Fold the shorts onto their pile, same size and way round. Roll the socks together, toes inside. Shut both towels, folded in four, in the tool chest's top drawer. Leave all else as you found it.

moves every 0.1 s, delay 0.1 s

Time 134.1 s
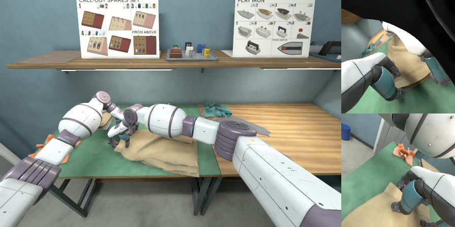C538 R423652370500600500400500505042t522526653i530587654m506589654e550588322 L425655400503600500400503505042t521473653i530411655m506410654e386606297 E500537

R501503500m500496500 Lt500496500i500505500m500505500
R501503500t499506500i500495500m500496501 L500503501t500496500i500506500m500505500
Rm500496501 L500503501t500495500m500505500
R500503500t499506500m500496500 L501502501t500498500i500502500m500501500
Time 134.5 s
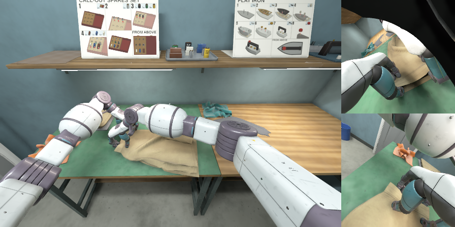C538 R424652370500600501400500505033t522530654i530582655m506584655e551588322 L426655399503600500400503505032t522468654i530417655m506415655e386606297 E500537

R501503500t500505499i500497499m500498499 Lt500492498i500506498m500503499
Rt501510498i500494499m500497499 L500503501t501487496i500509497m500506498
R501503501t501515496i500490497m500495498 Lt501486496i500510497
R501503500t501515496i500491498 L501502500
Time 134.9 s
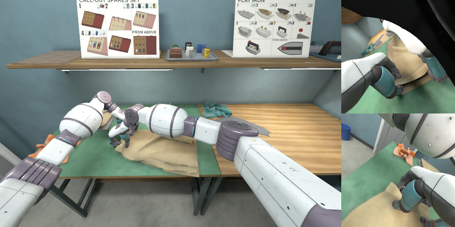C538 R424652370500600501400500505026t521533653i529579654m506581654e551588322 L426655400503600500400503505021t522461652i530422654m506418654e386606297 E500537

R501503500m500496499 Lt500496499
R501502500 L500502500t500498500i500503500m500503500
Rt501505499i500497499m500498500 L501502500t500498500i500503500
R501501500 Lt500497500
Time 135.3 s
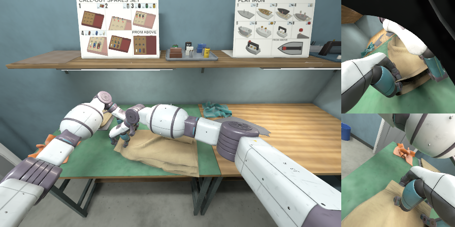C538 R425652370500600501400500505009t522545650i529572653m506577653e552588322 L427655399503600500400503505008t523453650i530427652m506422653e387606297 E500537

Rt501505499i500497499m500497499 L501501500t500497499i500504499m500503499
R502501500i500497500m500497500 Lt500497499m500503499
Ri500496500 L501501500t500497499i500504499
R502501500t500505499 Lm500502500
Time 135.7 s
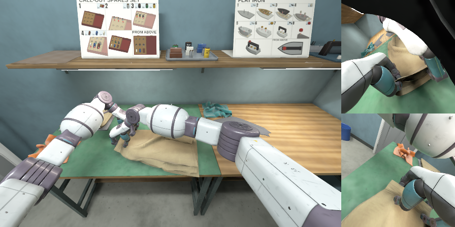C538 R426652370500600501400500505006t522547650i529571653m506575653e553588322 L428655399503600500400503505004t523451650i530429652m506425653e387607297 E500537

Ri500495499m500497500 L501501500
Rt501505499 Lm500502500
Rt501506499i500495498m500497499 Lt500496499
Ri500494498m500497499 Li500503499
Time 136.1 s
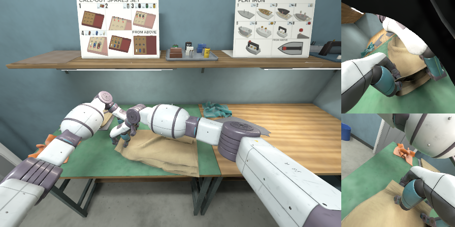C538 R426652370500600501400500505004t522547651i530570653m506573654e553588322 L428655399503600500400503505003t523451650i530430652m506426653e387607297 E500537

Li500504499
Rt501506498 Lm500501500
Rm500497499
Rt501507498 Lt500496499
hold
Ri500493498m500498500 Lm500501500
hold
Lt500495499
Rm500497499
Li499505499m500501500
Rt501510497i499491497m500497499 Lt500492498i499507498m500503499
R501501500t501516494i499488495m500495498 L500500501t501487495i499511496m501505498
Ri499487495 L500499501t502485495i500512496
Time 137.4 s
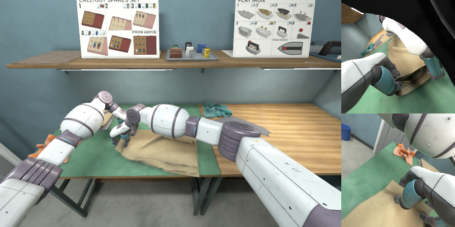C538 R426652370500600501400500505001t522548651i529569653m506570653e553588322 L428654399503600500400503505000t522450651i529430653m506429652e387607297 E500537

R500500500t502517494 Lm500504499
R500498500 L500498500
R501493500m501496499 L501493500t502485494i499513495m500504499
R502488500i500486495e503490504 L502487500m500504499
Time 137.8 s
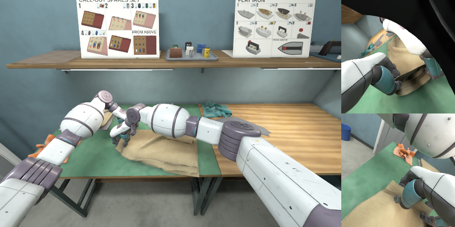C538 R426651370500600500400500505000t522549651i529569654m505569652e553588322 L428653399503600500400503505000t522449651i530430654m506431652e387606297 E500537

R502485500t502517494 L503484500
R503484500m500496498 L503484500i500514495
R503485499 L503485500
R502485500t502518493m500496498 L502486500
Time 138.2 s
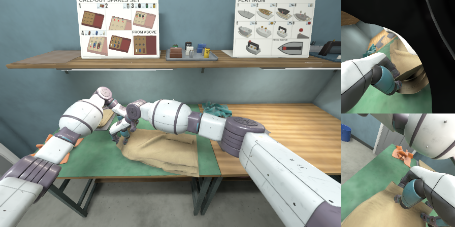C538 R428645370500600501400500505000t522549651i529569654m506568653e555584323 L429647399503600500400503505000t522449651i530431654m506432653e386605297 E500537

R501491500i500485494 L501492500t502484494m501504499
hold
hold
L500500500i499514495
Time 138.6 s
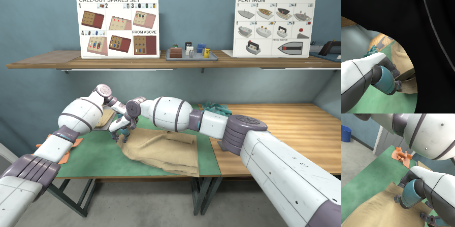C538 R428642369500600501400500505000t522549651i529569654m506568653e556583324 L430644399503600500400503505000t522449651i530431654m506432653e386604298 E500537

Lm500504498
hold
R504496499501500499500 L504497499501500500500i499514494e496499498
R510491499504500499500 L511492498504500500500
R514487498506500500500 L515488498506500501500
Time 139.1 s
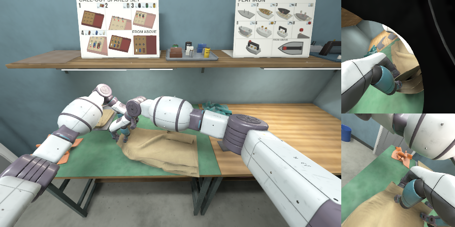C538 R429640369501600502400501505000t522549651i529569654m506568653e557582324 L431643399503600501400503505000t522449651i530431654m506433653e385604297 E500537

R516487497506500500500 L516487497506500501500
R516487498506500500500 L515486498506500501500t502483494
R515488498506500500500e520489500 L515487498506500501500
R516491498504500499500 L516491498505500500500
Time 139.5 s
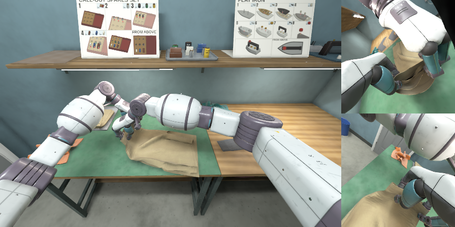C538 R436635369500599511400500506000t522549651i529569654m506568653e566579324 L438637399501599511400500505000t522449651i530431654m506433653e383605295 E500537

R519495498 L518496498i499515494m500504498
R520498498500500500500 L520498498501500500500
R520498499 L521498499
R520497498 L520498499
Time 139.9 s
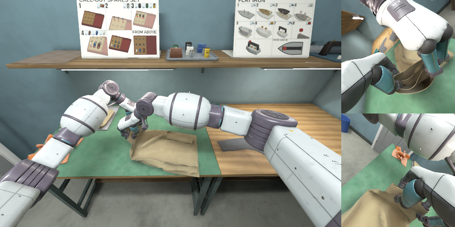C538 R444633368501599514400500506000t522549651i529569654m506568653e575577323 L446635398501599515400500505000t522448651i530430654m506433653e385607295 E500537

R520497498501500500500 L519498499
R520498498 L520497499501500499500
R520498499e518495496 L520498498
R520497499 L520498498501500500500
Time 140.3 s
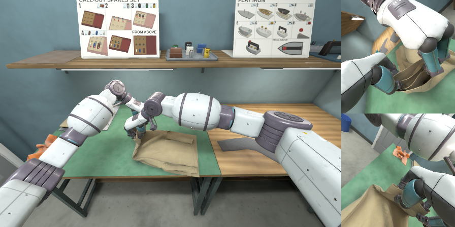C538 R453632368501599516400500506000t522549651i529569654m506568653e583577321 L455634398501599515400500505000t522448651i530430654m506433653e388608296 E500537

R520497498500500499500 L520498499
R520498498 L520498499
R520497499501500500500 L520498499
R520498499 L520497499501500500500
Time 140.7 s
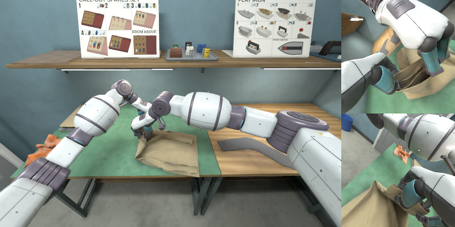C538 R462630367501599516400500506000t522549651i529569654m506568653e591575318 L463633397501599516400500505000t522448651i530430654m506433653e392609298 E500537

R520498498 L520498498
R520497498 L520498498
R520497498e517495493 L520498499
R514499499501500500500e513495495 L515498499501500499500
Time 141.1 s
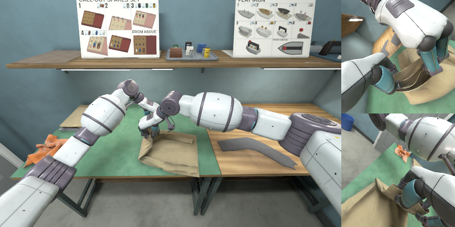C538 R470629366501599517400500506000t522549651i529569654m506568653e599575315 L472632396501599517400500505000t522448651i530430654m506433653e396610300 E500537

R507500500
hold
L499500501500500500500
hold
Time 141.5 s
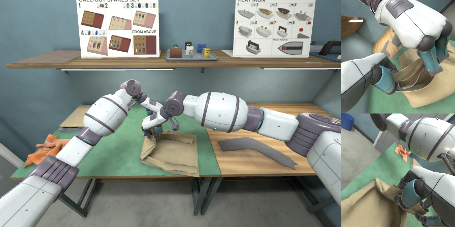C538 R473629366501598518400500506000t522549651i529569654m506568653e603573313 L475632396501598518400501505000t522448651i530430654m506433653e398610300 E500537

hold
hold
hold
R509500499500500501500 L508500499500500501500
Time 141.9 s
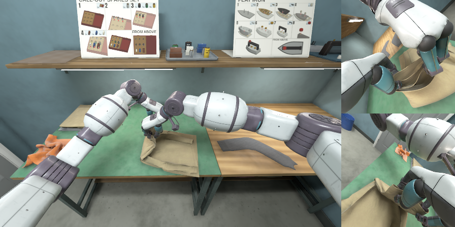C538 R473629366501598518400500506000t522549651i529569654m506568653e602573314 L475632396501598517400500505000t522448651i530430654m506433653e398610300 E500537

R518500498500500502500 L518501498501500502500
R524501498500500503500 L523501498
R524501497500500504500 L523500498501500502500
R522501498500500504500 L522501498
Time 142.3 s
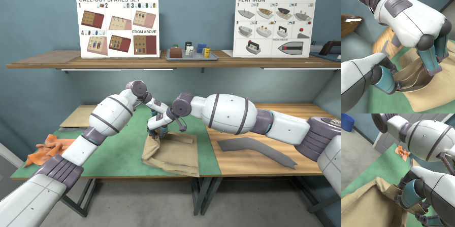C538 R481629365498598518400496506000t522549651i529569654m506568653e608574310 L482632396499598518400498505000t522448651i530430654m506433653e401610301 E500537

R521500498500500503500 L521500498501500501500
R521501498500500503500e519500486 L521501498501500501500
R522501498500500503500e520499485 L522501497501500502500
R523501498500500503500e519501484 L522501498
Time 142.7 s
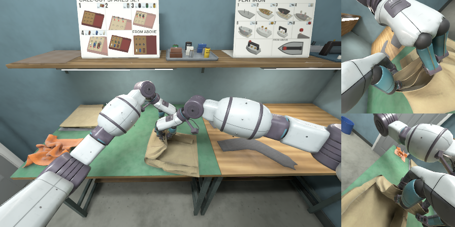C538 R490630365492598518401491506000t522549651i529569654m506568653e618576303 L492633395497598519400496505000t522448651i530430654m506433653e406611303 E500537

R522501498500500503500e519502484 L522500498501500501500
R521501498500500503500e518502484 L521501498501500502500
R522501498500500503500e517502484 L521502498
R522500498500500503500e517501483 L522500498501500501500
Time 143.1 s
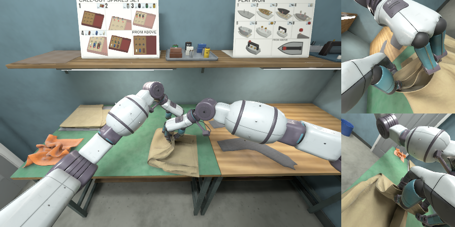C538 R499630364488598518401486506000t521549651i529569654m506568653e626577296 L501633394494598521400493505000t522448651i530430654m506433653e412611306 E500537

R522502498500500503500e516502483 L521501498501500502500
R521503499500500504500e516505482 L521502498501500503500
R521505498499499505500e515506482 L520504498500500504500
R521506498498499506500e514506482 L520506499499500505500
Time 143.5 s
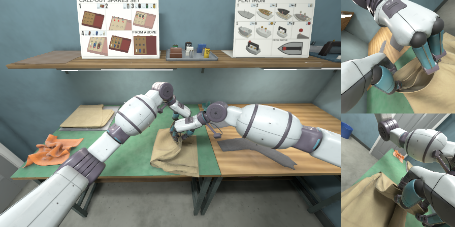C538 R508631363482597518402481505000t521549651i529569654m506568653e633578289 L510634393490597521401489505000t522448651i530430654m506433653e418610308 E500537

R520505500499500506500e513506482 L521505499499500505500
R520507498499500506500e512507482 L520506498500500505500
R520506498499500506500 L520505498500500505500
R520505499499500506500 L519504498500500505500
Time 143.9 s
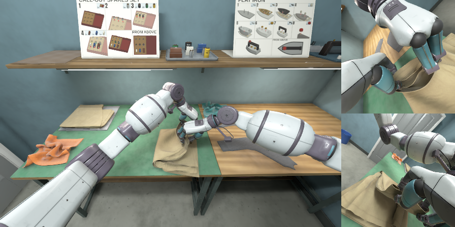C538 R517634362473595516404472505000t521549651i529569654m506568653e638581281 L518636392483596520402482505000t522448651i530430654m506433653e426608311 E500537

R521506499499499505500 L520505498500500505500
R520506498498499505500i500485495 L520506499500500505500
R520506498498500506500 L521506498499500505500
R520506499499500506500m500496498 L520505498500500505500
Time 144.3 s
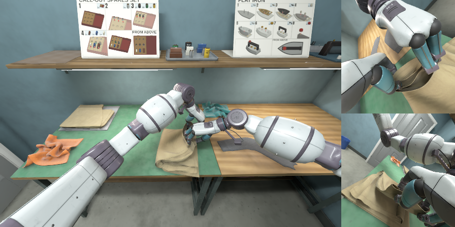C538 R525636362465593514407464505000t521549651i529568654m506568653e642584274 L527639392476595520404474505000t522448651i530430654m506433653e435605313 E500537

R519506498499499505500m500495498e506505487 L518505498500500504500
R512504499499500503500e504501493 L512503499500500502500
hold
R499500500500500500500t503519493i500485494
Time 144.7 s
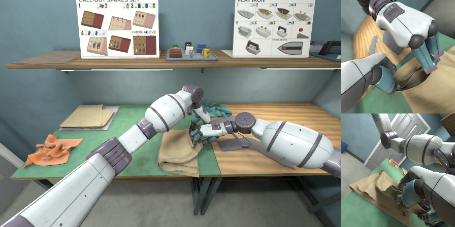C538 R531638361459590513410458505000t521549651i530568654m506567653e644587268 L533640391471594519405469505000t522448651i530430654m506433653e442603315 E500537

R499499500 L499499500500500500500
hold
hold
hold
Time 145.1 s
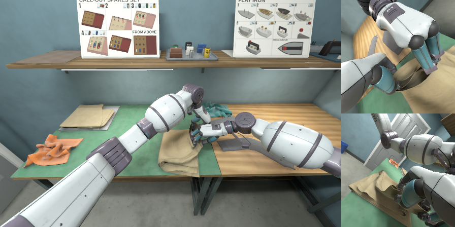C538 R531638361459590513409458505000t522550652i531567654m506567653e645587268 L533640391471594519405469505000t522448651i530430654m506433653e442603315 E500537

hold
hold
R504504500500499503500 L504504500499499502500
R509509499499499506500 L508508500499499504500
R511513499499500508500 L510510500499500505500
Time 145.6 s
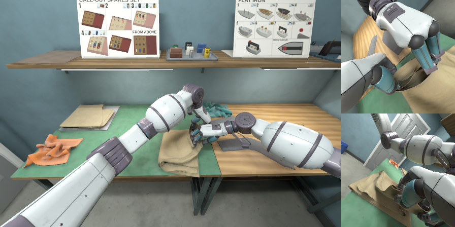C538 R532638361457589513410456505000t522550652i531567654m506567653e645588268 L533641391470593519405468505000t522448651i530430654m506433653e444603315 E500537

R511511499499500508500 L510510499499500505500
R510511499499499508500 L509510499499499505500
R509510499499499507500 L508509500499499504500
R506507500 L506505500
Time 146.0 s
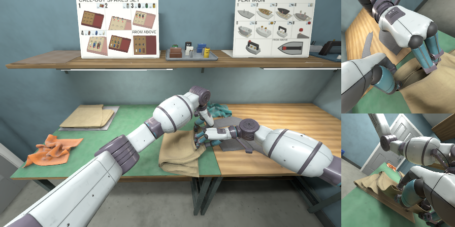C538 R536643361445583510417445505000t522550652i531567654m506567653e644596263 L537646391462591516408461504000t522448651i530430654m506433653e452600316 E500537

R502502500500500501500 L502501500500500501500
hold
hold
R500500500
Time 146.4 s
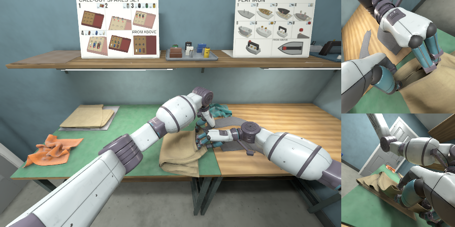C538 R537644361443582510418443505000t522550652i531567654m506567653e644596262 L538646391460590516409459505000t522448651i530430654m506433653e453600316 E500537

Rt502518493i498486494
Rt501510497i498493497m501500500 Lt501492497i500509497m500500499
Rt500496500i499504499m500507501 Lt500506500i500498499m500493501
Rt500488502i500511500m500512502 Lt499514502i500491500m500489502
Rt501486501i500511500m500511501 Lt499515502i500490500m500489502
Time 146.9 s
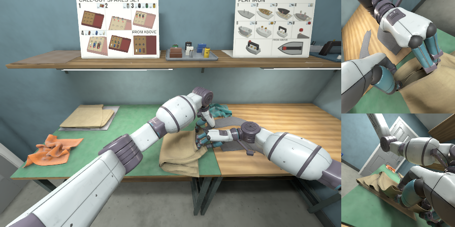C538 R537644361444582510418443505000t521549652i530569654m506569653e644596263 L538646391460590516409459505000t522449651i530430654m506431653e453600316 E500537

Rt500488502i500509501m500507501 Lt499512502i500491501
Rt500496500i500503500m500502500 Lt500505501i500497501m500498500
Lt500501500
Rt500501500 Li500501500
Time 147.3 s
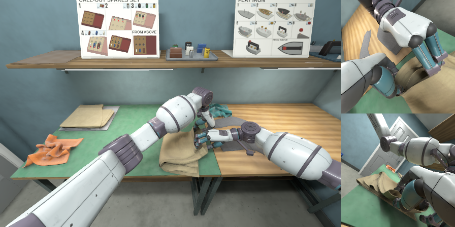C538 R537644361444582510418443505023t521536653i530579654m506580654e644596263 L538646391460590516409459505024t521464653i530420655m506420655e453600316 E500537

hold
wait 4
R502500500 L501500500
R507499500 L507499499e504495502
R513498500 L513498499e506488505
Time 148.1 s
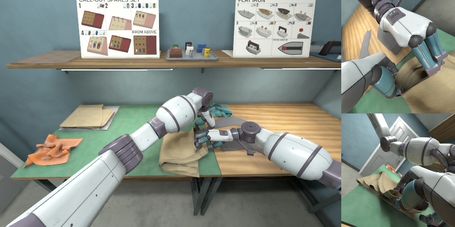C538 R538644361444582510418443505023t521536653i530579654m506580654e644596262 L539646391460590516409459505022t521463653i530421655m506421654e453600316 E500537

R516497499 L516497499e506483508
R516497499e506493495 L516497499e506482508
R515497499e506493496 L515497499e507482507
R515497500e505495496 L515497500e507482507
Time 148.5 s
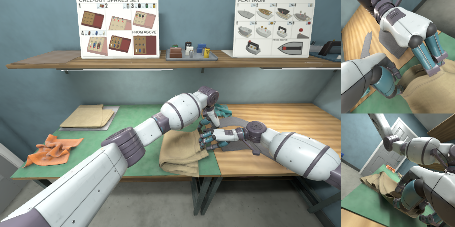C538 R544643360444582510418443505023t521536653i530579654m506580654e646594260 L545645390460590516409459505022t521463653i530421655m506421654e455594319 E500537

R516498500e505496495 L515498499e508483506
R515496499e505495496 L514496499500500499500e506484506
R512492499500500498500 L510493498500500497500e498488505
R509490498500500495500 L505492498501500495500e491494504
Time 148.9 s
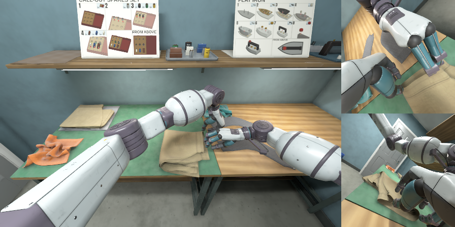C538 R550641360444582510418443505023t521536653i530579654m506580654e648592258 L552643390461591516409460504022t521463653i530421655m506421654e459586322 E500537

R507488499499500494500 L502490498501501494500
R507488498499500494500 L502490498500501494500
R507489498500500494500 L502492498500500495500
R508488498500500494500 L504492498501500495500
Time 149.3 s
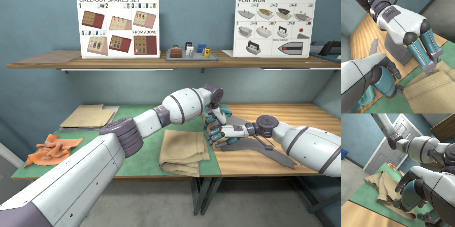C538 R554636359451587510413451505023t521536653i530579654m506580654e651586258 L553640389468593517406467505022t521463653i530421655m506421654e455585323 E500537

R508488498499500494500 L504492498501501495500
R507489499499500495500 L503492498501501495500
R504494499 L501495499
R501498499
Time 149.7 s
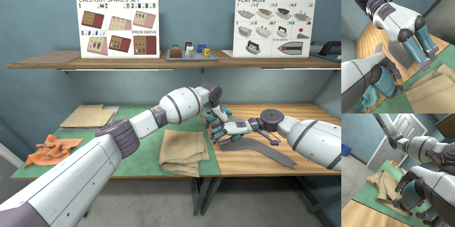C538 R558632359458590509410458505023t521536653i530579654m506580654e653581257 L555636389475595519404474505022t521463653i530421655m506421654e451586323 E500537

hold
hold
hold
hold
R499500500
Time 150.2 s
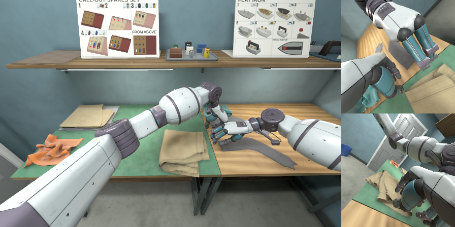C538 R558632358458590509410458505023t521536653i530579654m506580654e653580257 L555636388475595519404474505022t521463653i530421655m506421654e451586322 E500537

hold
hold
hold
B500501499
B500504496
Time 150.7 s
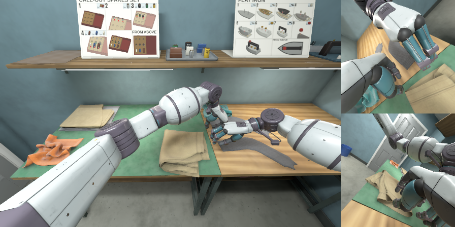C538 R558632358458590509410458505023t521536653i530579654m506580654e653581257 L555636388475595519404474505022t521463653i530421655m506421654e451586322 E500537

B499508493
B499512489
B499516486
B499520482
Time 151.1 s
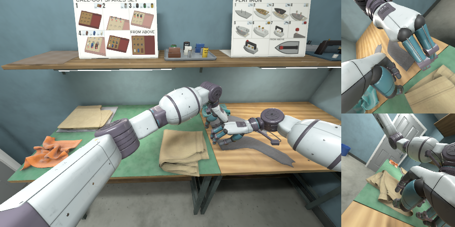C538 R558632358458590509410458505023t521536653i530579654m506580654e653581258 L555636388475595519404474505022t521463653i530421655m506421654e451586322 E500537

B498523479
B498526476
B498529474
B498532472
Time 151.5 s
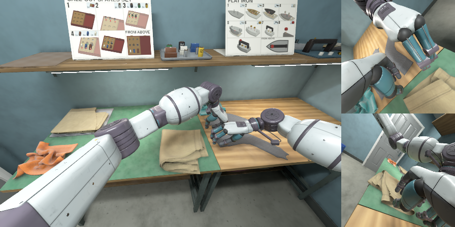C538 R558632358458590509410458505023t521536653i530579654m506580654e654581259 L555636388475595519404474505022t521463653i530421655m506421654e451586322 E500537

B498534470
B498535468
B498536466
B498538465
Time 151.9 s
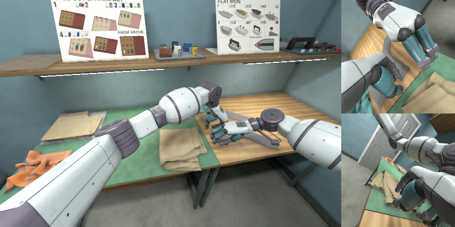C538 R558632358458590509410458505023t521536653i530579654m506580654e654581259 L555636388475595519404474505022t521463653i530421655m506421654e452586322 E500537

B498538465
B497538465
B497538466
B498538466
